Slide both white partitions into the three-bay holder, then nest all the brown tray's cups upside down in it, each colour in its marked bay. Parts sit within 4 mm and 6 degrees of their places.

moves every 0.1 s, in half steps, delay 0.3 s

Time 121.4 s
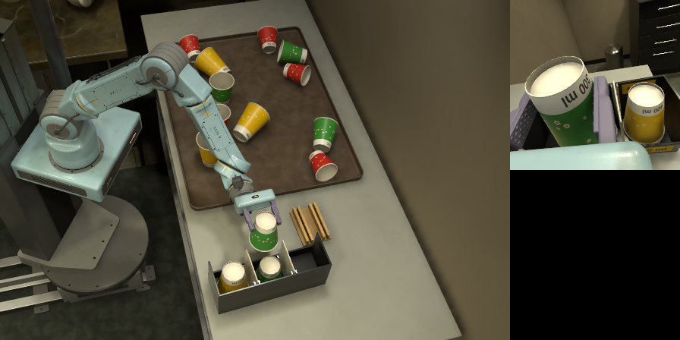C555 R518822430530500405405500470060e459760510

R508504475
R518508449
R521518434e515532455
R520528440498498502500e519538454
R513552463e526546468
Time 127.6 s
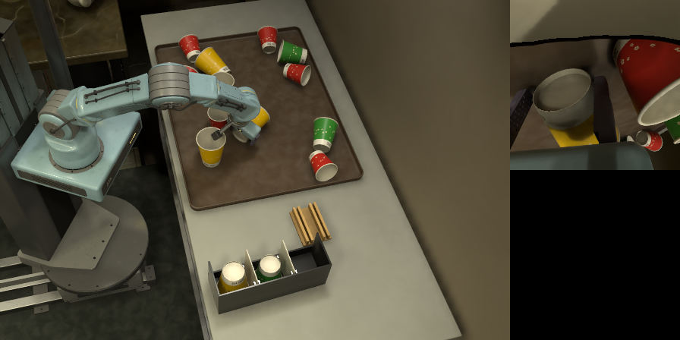C555 R503871549486595528418473550070e462767500

hold
hold
R500498500500500500497
hold
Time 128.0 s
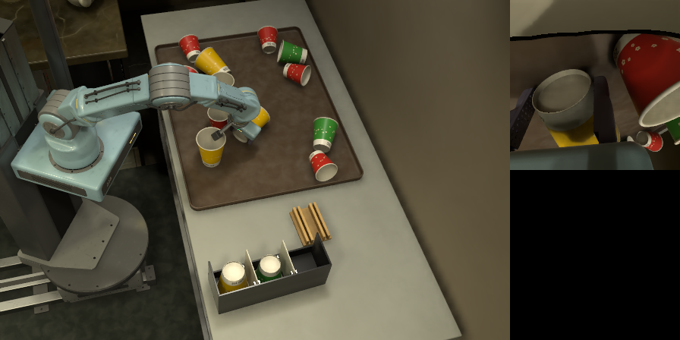C555 R503871549486595528418473550062e462767500

R500500500500500500497
hold
hold
hold
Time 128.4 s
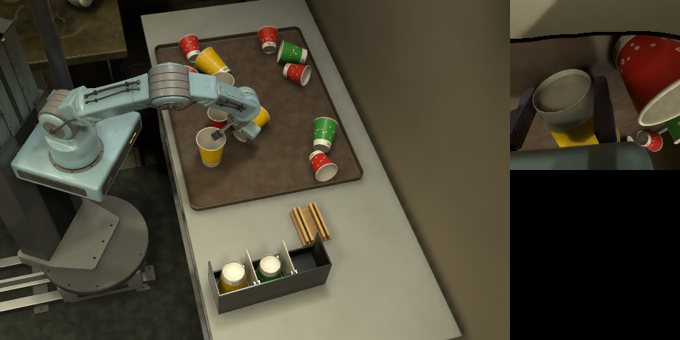C555 R503871549486595528418473550060e462767500

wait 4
R502464498
R502428494498500500500
R501398482492496497500
R502388472485492493500
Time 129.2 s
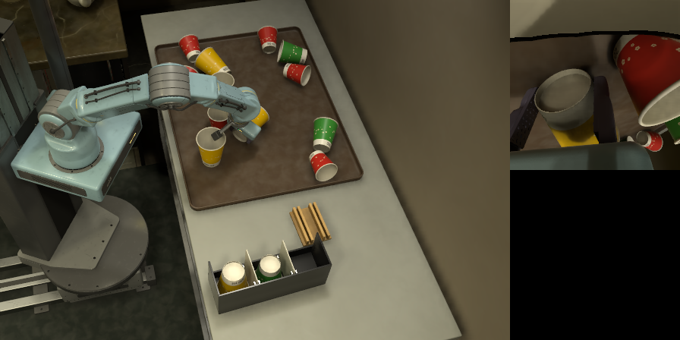C555 R503868549485595528418473550058e461765500

R501384460473484488500
R502390448459478485500
R503398430451474484500
R501410410449472484500
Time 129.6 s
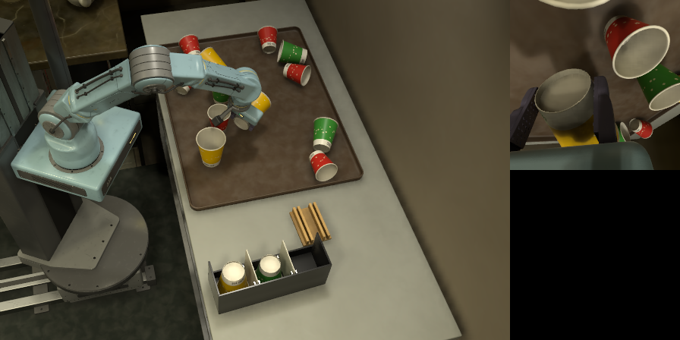C555 R504844543489598516414483547058e448750503

R502432392447472486500
R503450379445472488500
R503468371443474492500
R502480365441474494500
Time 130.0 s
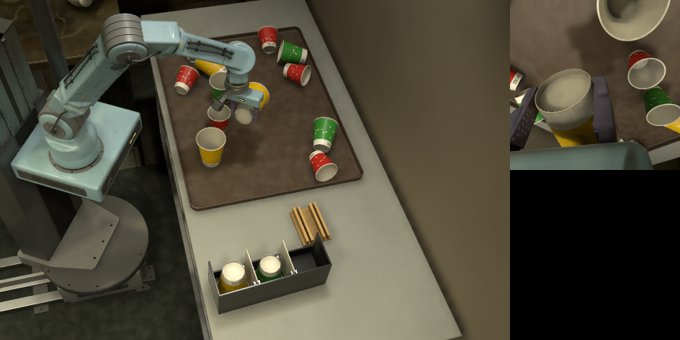C555 R504825524502597477405509531058e434738512

R502490365442476496500
R502494367442478496500e500500494
R502494367442478498500e507506489
R502494365440480500500e517512489
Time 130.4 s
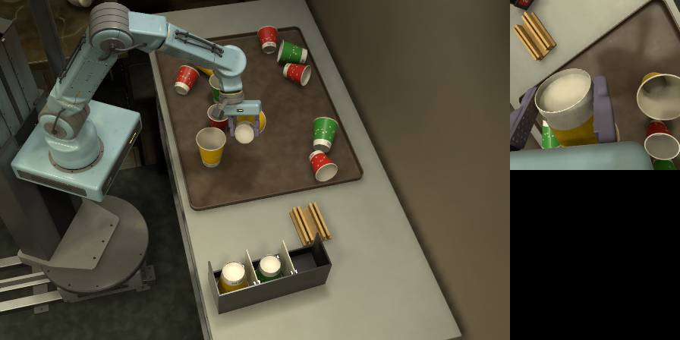C555 R504819496514579441402521506058e429735514

R500494370440482502500
R501494372440484504500
R501494372438486505500
R501494372440488506500
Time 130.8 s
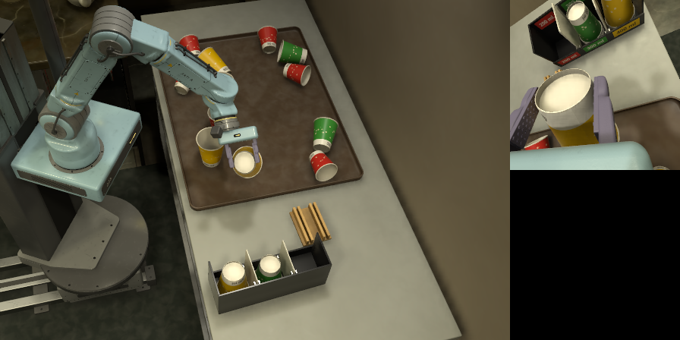C555 R504817468524548415403518483058e432737511

R499496380450492506500
R498498388460496503500
R499500406476498502500
R501502430488498503500e513520461
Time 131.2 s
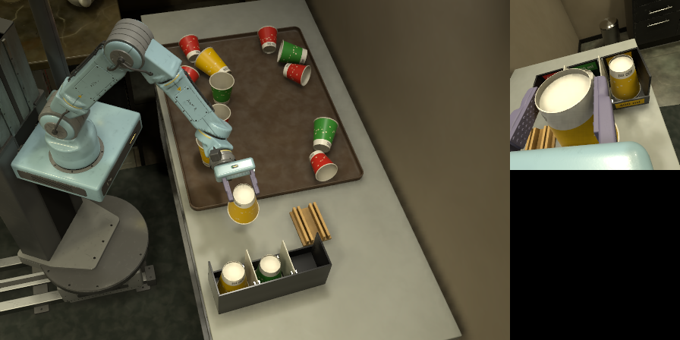C555 R504814441530511405404505471058e442744506

R499502464
R499502488
hold
hold
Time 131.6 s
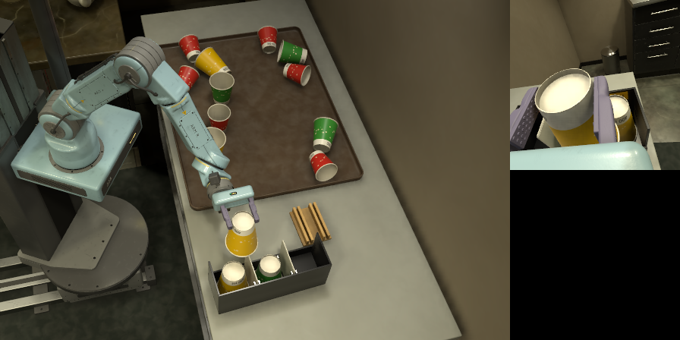C555 R503814425530500405405500470058e446749499

hold
R500500500
R491502487
R475502464
R469502440
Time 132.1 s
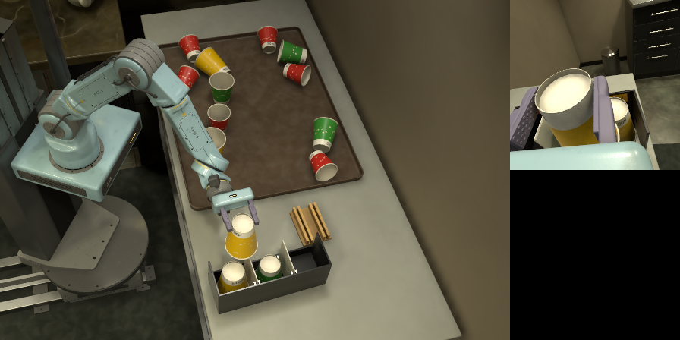C555 R503814425531500405405500469058e446749499

R476504426
R491522434
R501552458
R505574482
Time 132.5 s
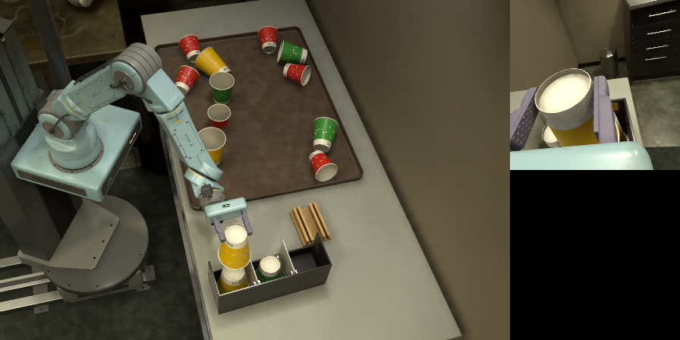C555 R498815414531500405405500469058e444750493

R501586492
R500582498
R500574502e535552481
R500560502e525544482
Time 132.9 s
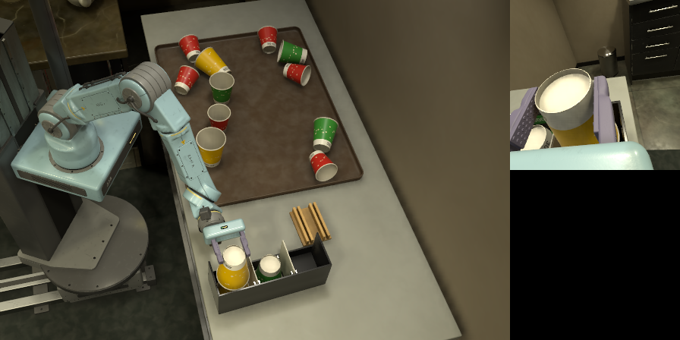C555 R498829408531500405405499469058e452760487

R500546500
R500528500
hold
hold
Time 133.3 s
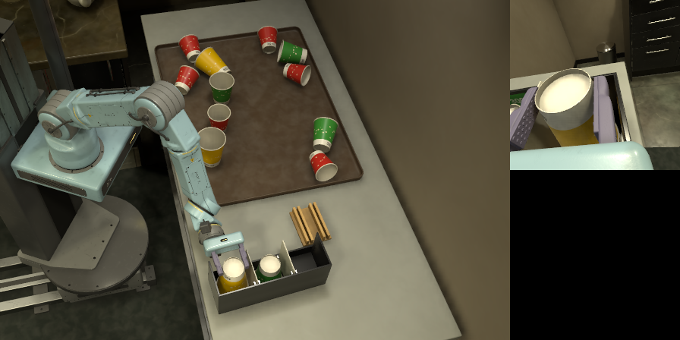C555 R498843408531500405405500469059e458770484

hold
R500500500500500500505
hold
hold
hold
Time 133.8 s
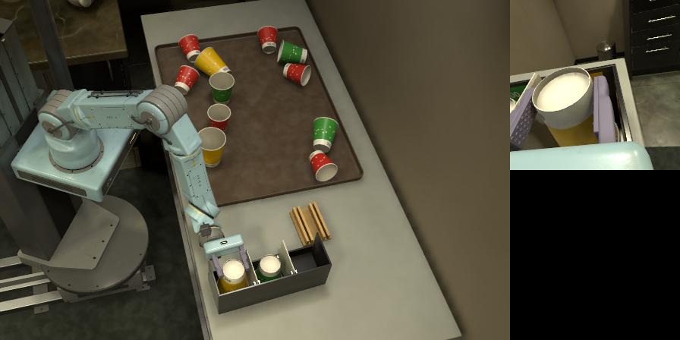C555 R498844408531500405405500469060e459771484

R500498500
R498492500
R496482500
R494462506
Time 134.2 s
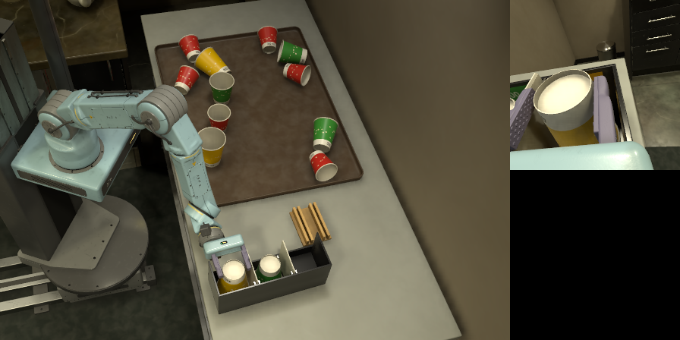C555 R498844408531500405405500469065e459771484

R492446523
R484450555502500500500
R476464588506500500497
R472484612512498499500
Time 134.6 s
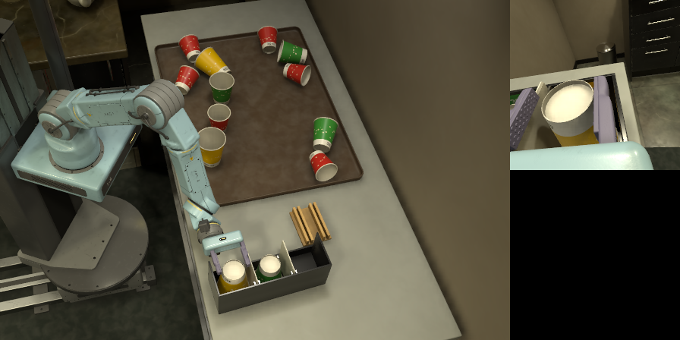C555 R497837410531500405405500469065e455765487

R469502621522498498500e467448549
R467512625532500498500e457446539
R467516625540500495500
R467520627544502495500
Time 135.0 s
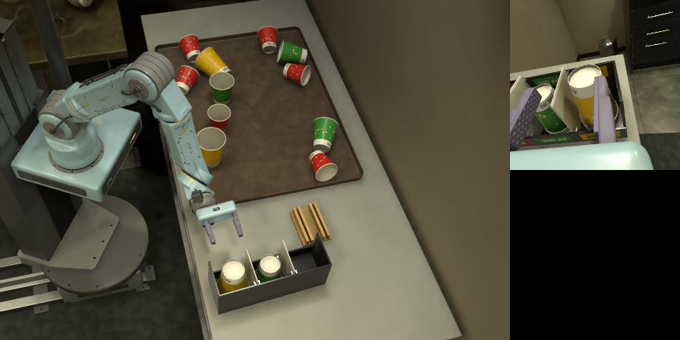C555 R492833432532509406405504468062e449753498

R467520627546502497500
R469520629546504497500
R468520631546506497500
R467520627546506499500
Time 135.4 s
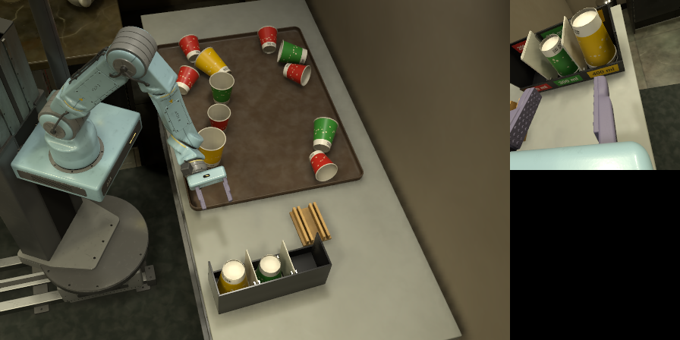C555 R485836459533536413406516471062e438742506

R467520629546506499500
R468518631546508499500
R468520633546510501500
R468518631546510503500e477488514
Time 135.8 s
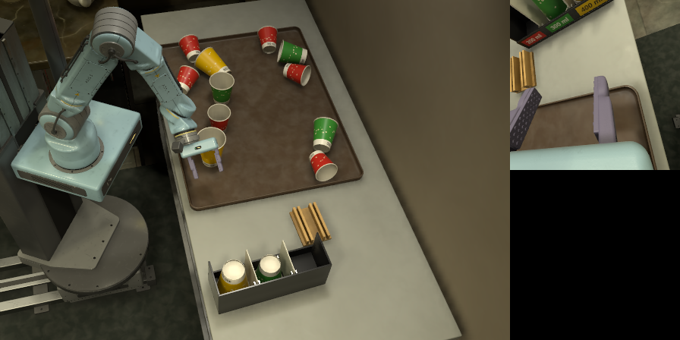C555 R478840487531562428405526482062e429735513

R468518631544512505500e485492509
R468516631544514505500e491496511
R466516635546512505500e497498510
R466516633545514507500e505502508
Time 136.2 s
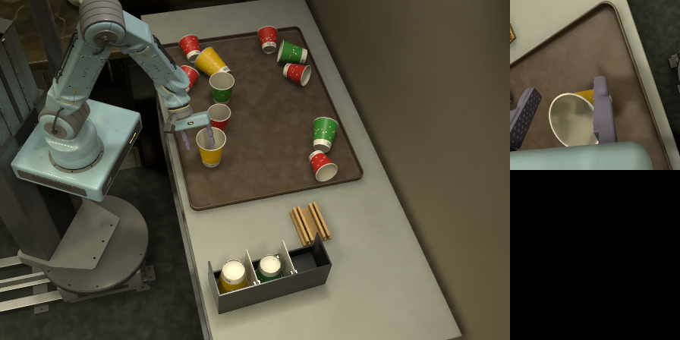C555 R471844515526582449404529498062e423732517

R468516633545514509500e517508507
R468514635545514509500e525512506
R466512635543514511500
R466512635541514513500
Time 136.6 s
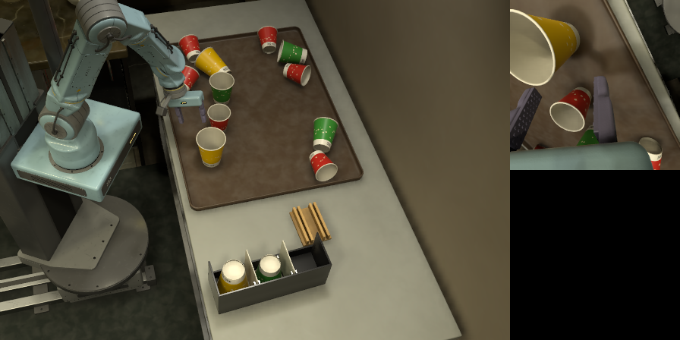C555 R463848544519595476404523516062e424732519

R468512633539514511500
R467512627533512510500
R469510621525510508500
R475510600515506507500
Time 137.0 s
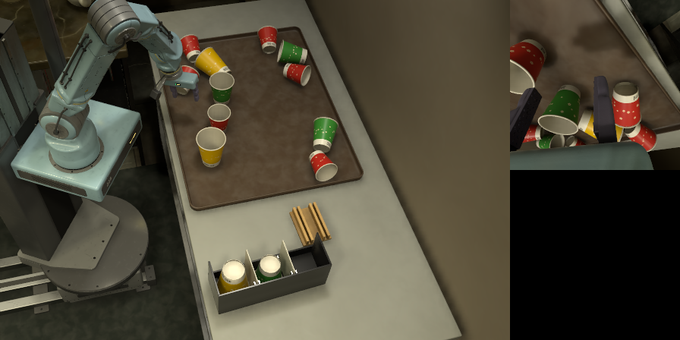C555 R456850572510599504405509530062e431736523

R481506574506502504500
R491504541e514512523
hold
hold
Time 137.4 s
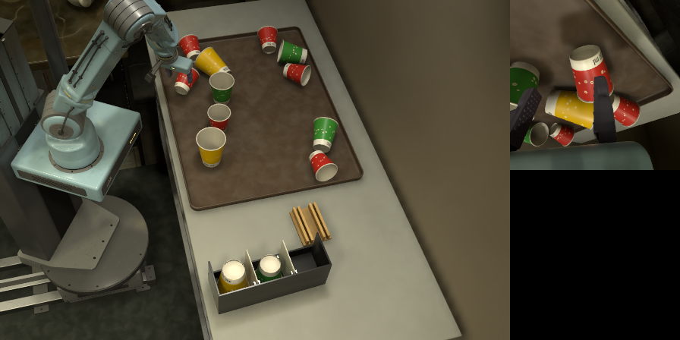C555 R451852594506599515406501535062e437740533

hold
R500532502
R502564504502502500500
R505578510
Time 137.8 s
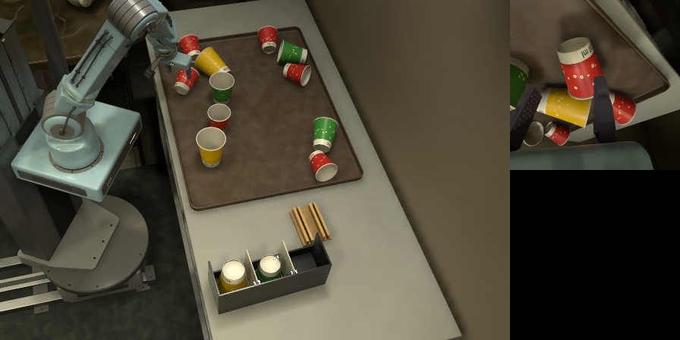C555 R450852595506599515406501535062e438741534

R505576510
R507560508
R508542503
R506520500
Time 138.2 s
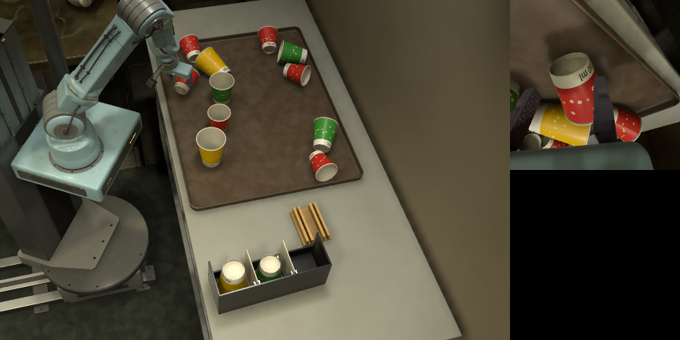C555 R451868597506598516406500535062e443748547

hold
hold
R500498500500500500493
hold
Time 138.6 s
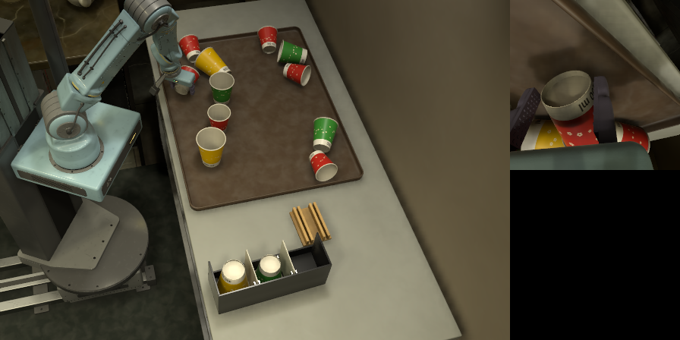C555 R452873597506598516406500535062e444751552

hold
hold
R500500500500500500497
hold
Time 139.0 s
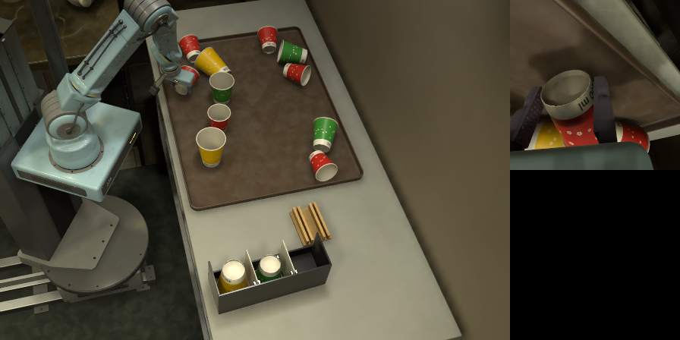C555 R452873597506598516406500535055e444751552

R500500500500500500497
hold
hold
R500500500500500500496
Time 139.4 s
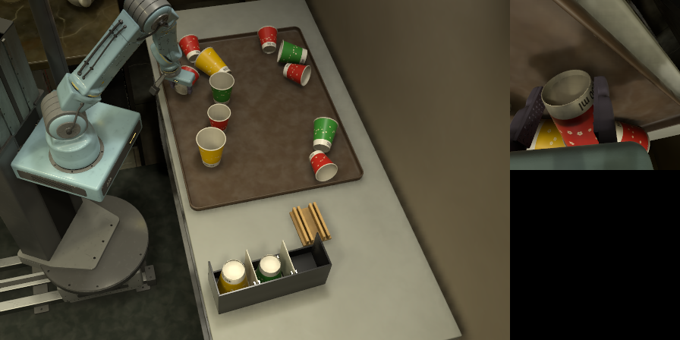C555 R452873597506598516406500535052e444751552

R500500500500500500490
R500500500500500500510
hold
hold
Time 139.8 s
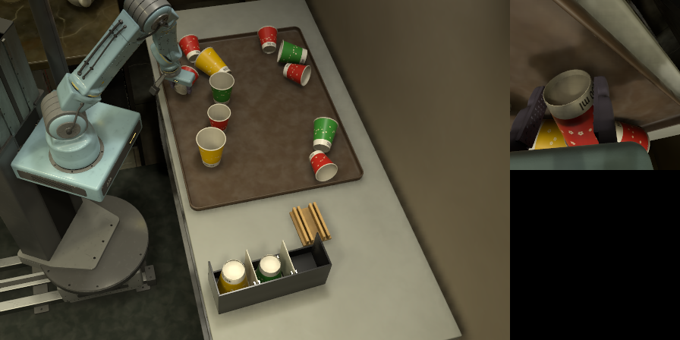C555 R452873597507598516406500535050e444751552

R500500500500500500492
hold
hold
hold
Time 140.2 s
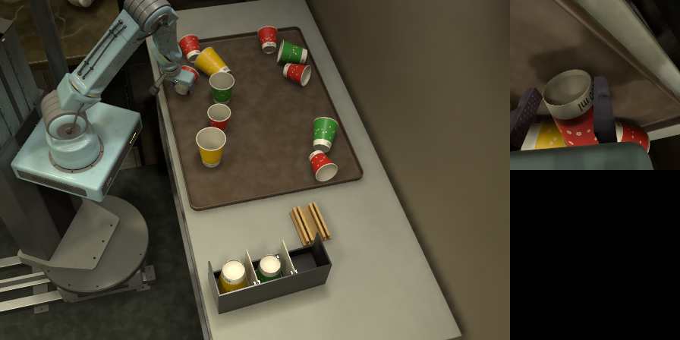C555 R452873597507598516406500535061e444751552

R500500500500500500497
hold
R500502500500500500496
R500502500500500500490
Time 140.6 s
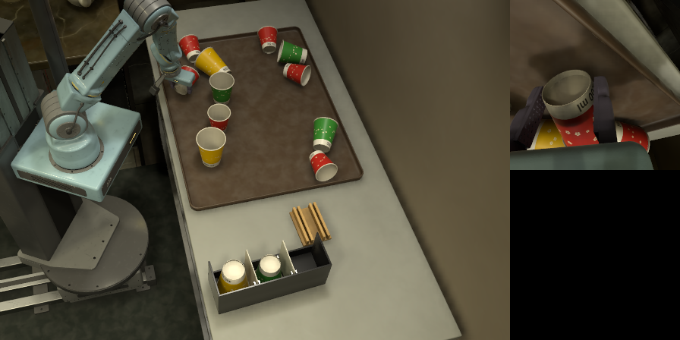C555 R452873597507598516406500535052e444751552

R500502500500500500510
hold
hold
R500500500500500500491
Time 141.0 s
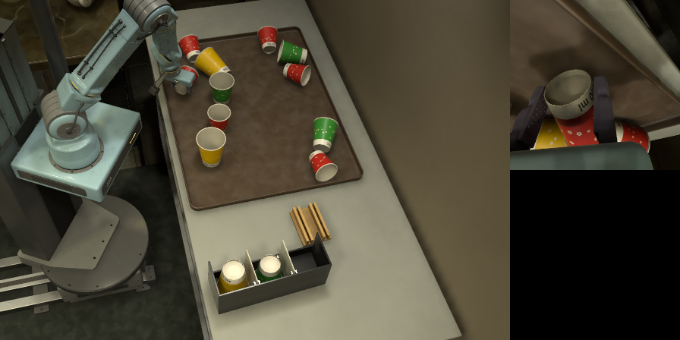C555 R452873597507598516406501535053e444751552

hold
hold
hold
hold
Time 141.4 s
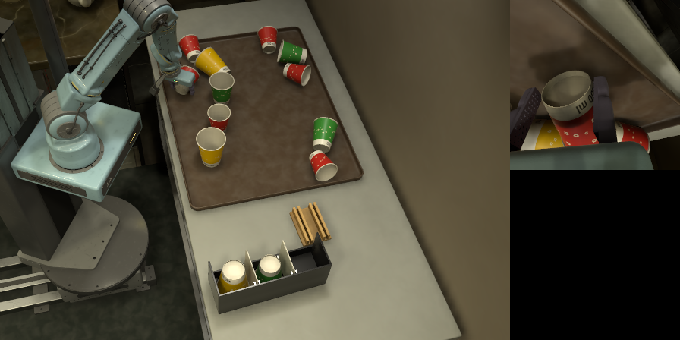C555 R452873597507598516406501535061e444751552

hold
hold
R500500500500500500497
hold
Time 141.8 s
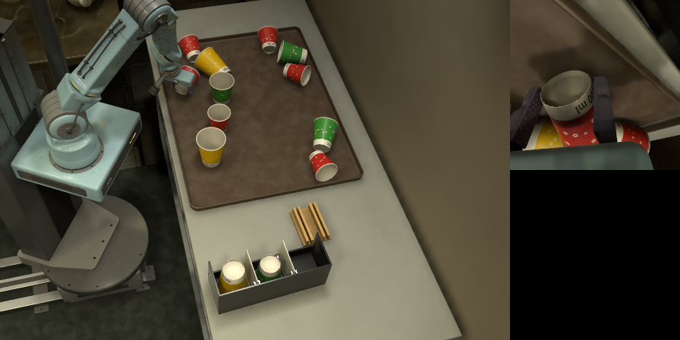C555 R452873597507598516406501535053e444751552

hold
hold
hold
hold
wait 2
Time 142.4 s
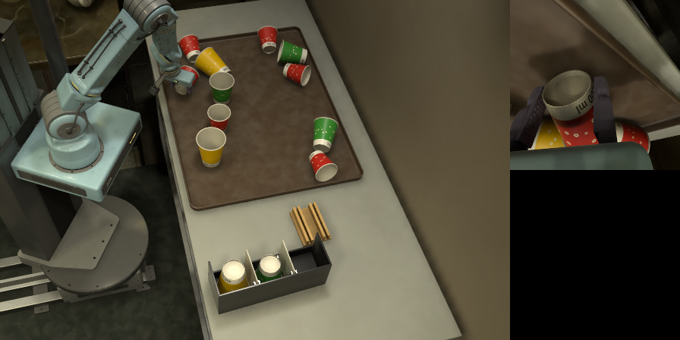C555 R452873597507598516406501535051e444751552

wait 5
R502460498
R506418494498500500500
R512392479494500498500
R518382471490496497500
R527378454481492493500
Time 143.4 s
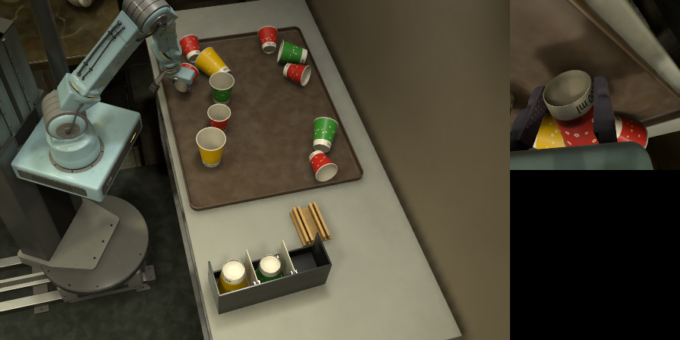C555 R453865597507599516407501536051e443747544

R535388437473490492500
R548410418465488491500
R559432399461486491500
R566456387459486491500e472486478
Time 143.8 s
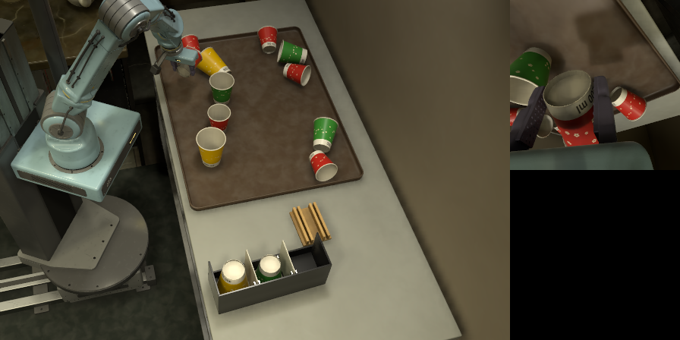C555 R458840587511599503405510531051e430736528

R571472378459486491500
R571486376459488493500
R571492374457488493500
R571496376457488493500
